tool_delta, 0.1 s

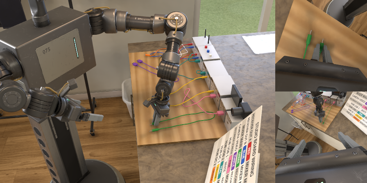R -209 670 764, 51 66 55, 73 0 -68, 110. L 30 1002 1036, -22 97 -8, -34 0 94, 11. Base. Camera 1028, -4 62 79, 100 6 0

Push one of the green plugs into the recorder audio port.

R500500500 L500500499500500500497 B500500500
